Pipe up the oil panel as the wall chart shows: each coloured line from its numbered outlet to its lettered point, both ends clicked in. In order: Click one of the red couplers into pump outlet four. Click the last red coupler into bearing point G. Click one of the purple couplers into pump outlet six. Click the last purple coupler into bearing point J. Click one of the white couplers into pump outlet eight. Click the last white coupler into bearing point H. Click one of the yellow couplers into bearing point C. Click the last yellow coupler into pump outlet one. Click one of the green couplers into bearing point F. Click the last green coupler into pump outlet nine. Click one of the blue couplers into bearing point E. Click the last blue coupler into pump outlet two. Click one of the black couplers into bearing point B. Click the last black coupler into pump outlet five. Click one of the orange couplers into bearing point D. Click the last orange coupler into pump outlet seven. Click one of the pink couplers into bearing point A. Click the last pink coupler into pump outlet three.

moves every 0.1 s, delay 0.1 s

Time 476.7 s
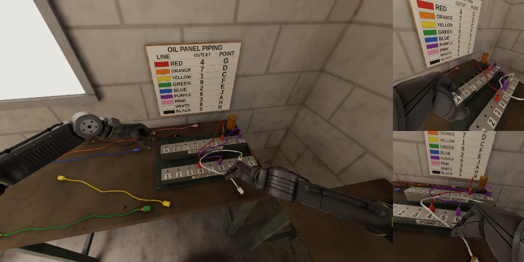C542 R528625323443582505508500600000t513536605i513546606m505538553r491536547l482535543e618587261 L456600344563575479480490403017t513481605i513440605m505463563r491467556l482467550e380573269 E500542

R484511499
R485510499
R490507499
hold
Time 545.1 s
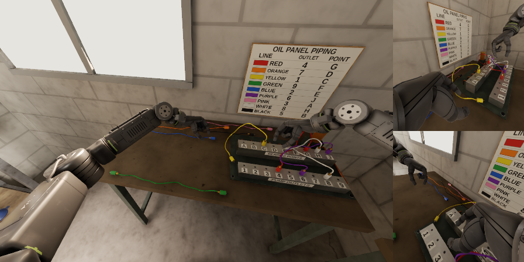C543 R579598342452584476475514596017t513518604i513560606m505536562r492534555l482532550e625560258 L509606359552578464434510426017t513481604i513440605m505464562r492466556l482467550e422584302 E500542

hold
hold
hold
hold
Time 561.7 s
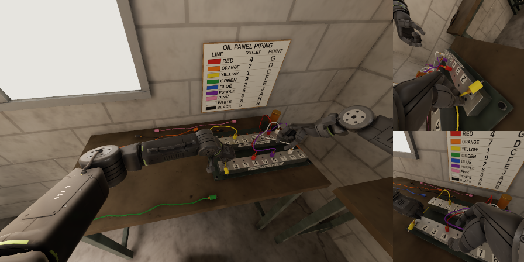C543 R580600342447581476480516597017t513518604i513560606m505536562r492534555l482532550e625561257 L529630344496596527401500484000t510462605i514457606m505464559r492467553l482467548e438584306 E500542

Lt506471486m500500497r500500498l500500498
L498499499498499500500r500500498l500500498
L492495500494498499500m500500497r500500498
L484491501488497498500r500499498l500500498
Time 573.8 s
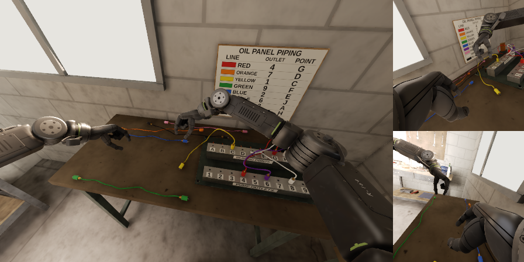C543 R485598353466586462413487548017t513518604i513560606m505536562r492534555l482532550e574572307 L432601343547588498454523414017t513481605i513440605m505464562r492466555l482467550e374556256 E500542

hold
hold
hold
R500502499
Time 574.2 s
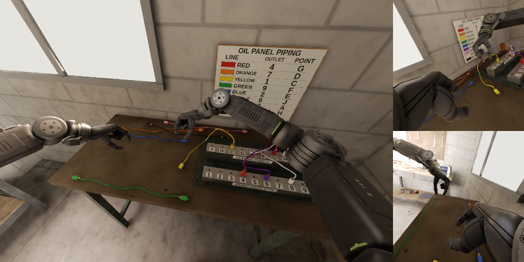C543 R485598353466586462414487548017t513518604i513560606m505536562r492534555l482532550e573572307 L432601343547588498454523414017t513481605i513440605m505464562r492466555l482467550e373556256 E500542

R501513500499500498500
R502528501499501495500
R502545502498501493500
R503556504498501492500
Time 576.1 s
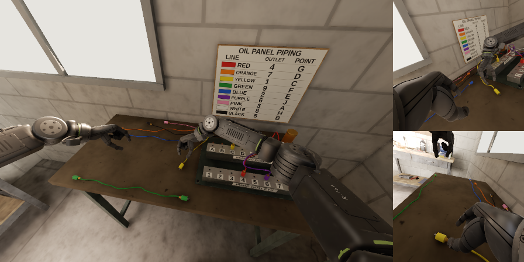C543 R485630353478588459414502550016t513519604i513559606m505536562r492534555l482532550e565582306 L432601343547588498454523414017t513481605i513440605m505464562r492466555l482467550e374556256 E500542

R499525488494504504500t500501500i500498500m500500501l501500500
R497524487496503503500t500502500i500499500m500500501
R497520488t500506499i500495499m500500499r500500499l500500499
R496515490t500501500i500499500m499500500r500500501l499500500
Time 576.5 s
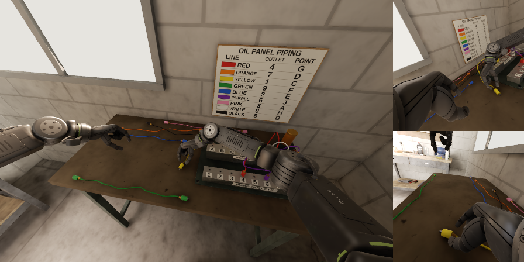C543 R484637349473585455415502553012t513521604i513556605m506536562r492534555l483533550e565587304 L432601343547588498454523414017t513481605i513440605m505464562r492466555l482467550e374556256 E500542

R498509494t500499501i500503501r500500501l500500501
Rt500497501m500500501l500500501
hold
Ri499501500
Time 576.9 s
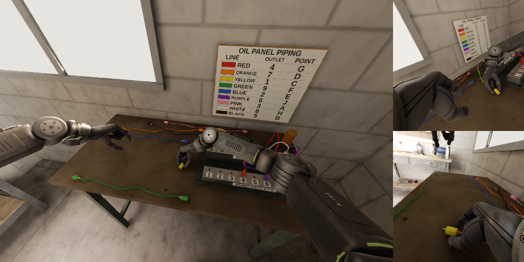C543 R483641348473585455416502554013t513521605i513558606m505536562r492534556l482533550e565590302 L432601343547588498454523414017t513481605i513440605m505464562r492466555l482467550e374556256 E500542

hold
R501499498
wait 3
Rt500503500i500496500
R501500499501500500500t500505500i500494500
Rt500505500i501494500
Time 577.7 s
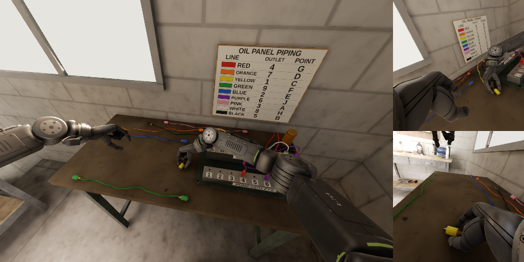C543 R483641348473585455416502554011t513523605i512556606m505536562r492534556l482533550e565590302 L432601343547588498454523414017t513481605i513440605m505464562r492466555l482467550e374556256 E500542

Rt500505500i501494500
R501499499t500505500i501494500
Rt500503499i500496499
Rt501507498i501492497m500500498r500500498l500500498
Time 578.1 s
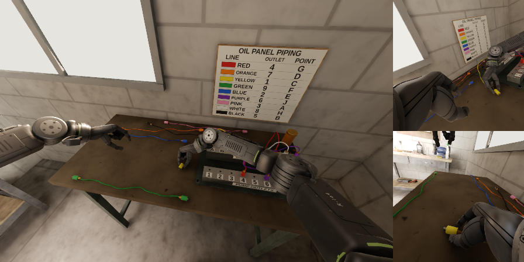C543 R483641348473586456416501554005t513526605i513551606m505536562r492534556l482533550e565590302 L432601343547588498454523414017t513481605i513440605m505464562r492466555l482467550e374556256 E500542

Rt501512496i502488495m500500497l501500498
Rr500500497l501500498
Rt501514496i502488496m500500497l501500498
Rr500500498
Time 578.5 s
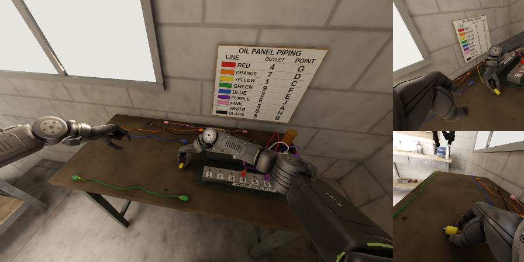C543 R483641348473586456416501554004t513527605i513550605m505536560r492534553l483533548e565590302 L432601343547588498454523414017t513481605i513440605m505464562r492466555l482467550e374556256 E500542

Rt501510497i501491497m500500497r500500498l500500498
Rt501506498i501494498r500500498l500500498
Rm500500498r500500498
R501491499502499500500r500501498l500501499
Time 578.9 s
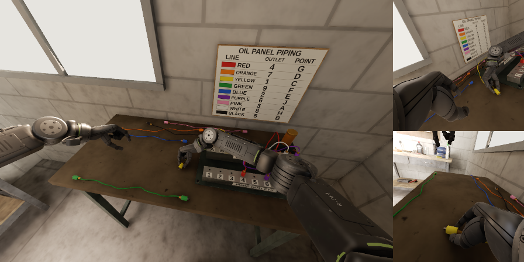C543 R483641348473586456416501554004t513527605i513551606m505537557r492534551l482533546e565590302 L432601343547588498454523414017t513481605i513440605m505464562r492466555l482467550e374556256 E500542

R502477498507497498500t500506499
R505463498512495497500t500505499r500501500e518477506
R509457497517493497500t500506499m500500501e524472506
R512457497519491498500t501507498
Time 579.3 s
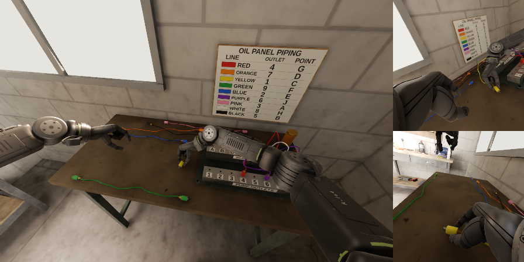C543 R484633348477590462414499551005t513526605i513551605m506537556r492535550l482534545e571584304 L432601343547588498454523414017t513481605i513440605m505464562r492466555l482467550e374556256 E500542

R514461497520490499500t501508498i501493498m500501500
R515465498520489501500t501509498i501492498m500501499r499500499
R516469498520489502500t501509497i501491497m500500498l500501499
R518471498520489503500m500500498r500501498
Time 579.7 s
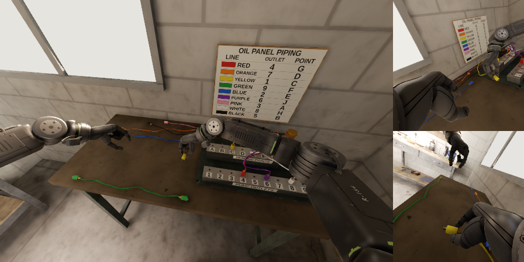C543 R488622348480596479409490541005t513527605i513551606m506537556r492535550l482534545e577578304 L432601343547588498454523414017t513481605i513440605m505464562r492466555l482467550e374556256 E500542

R519473497520490504500l500501499
R520475496521491504500t501510497
R521477495521493503500t501509498i501492498
R522481492522496501500t501510497i501491497
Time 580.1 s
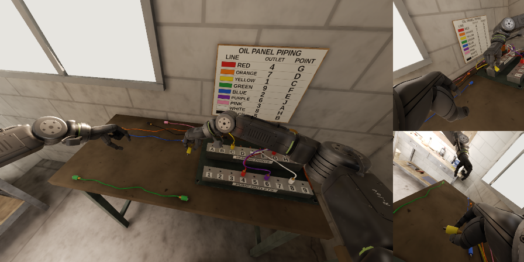C543 R494613348478598500406479526004t513527604i513550605m506537554r492536548l482535544e586576301 L432601343547588498454523414017t513481605i513440605m505464562r492466555l482467550e374556256 E500542

R523485489522499499500t501507498i501493498
R522490486522502496500t501505499i501494499m500500501r500499501l500499501
R521495483520505493500t501506498i501493498e525491484
R518499481518507490500t500508498i501492497
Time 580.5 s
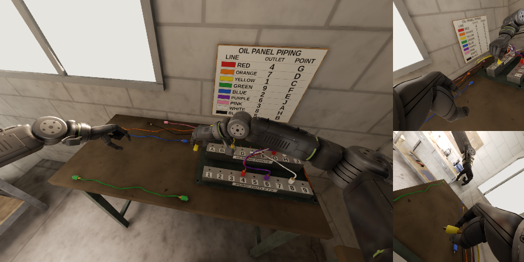C542 R502607346480594528405474517005t513527604i513551606m506537555r492535549l482534544e599573293 L432601343547588498454523414017t513481605i513440605m505464562r492466555l482467550e373556256 E500542

R516504480516509488500i501491497
R514508480515510486500t501510497i502490497m500500499r500501499l501501499
R514512481515511485500
R513517482515510485500m500500498r500501498l500501499 L501499499
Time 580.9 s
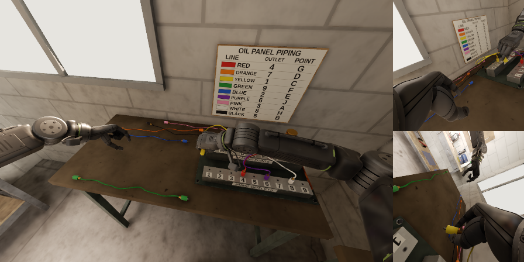C542 R508609340497589546404484523004t513527604i513550606m506537555r492536549l482535544e602575290 L432601343547588498454523414017t513481605i513440605m505464562r492466555l482467550e373556256 E500542

R512523483516509486500l500500499
R510526485515507488500
R507527488513505491500
R504524492510502493500
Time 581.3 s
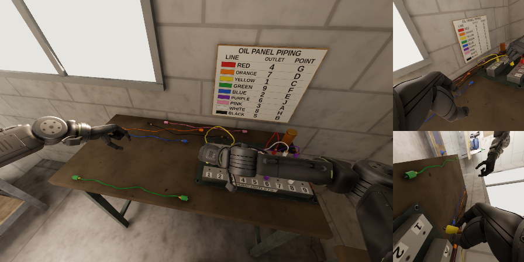C542 R512617335515578560405494531004t513527604i514551606m506537553r492536547l482535543e601582288 L432601343547588498454523414017t513481605i513440605m505464562r492466555l482467550e373556256 E500542

R503520495507501496500
R502514498505500497500
hold
hold
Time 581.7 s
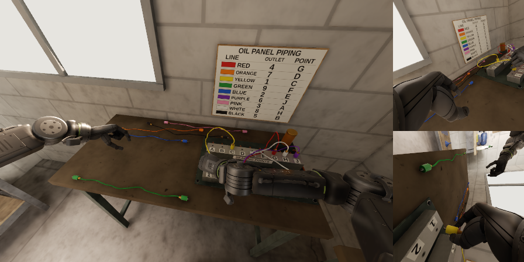C542 R513623334519572566405496532004t513527604i514551606m506537553r492536547l482535543e600586287 L432601343547588498454523414017t513481605i513440605m505464562r492466555l482467550e373556256 E500542

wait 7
R500500499
hold
hold
Rt501508498i501491497
hold
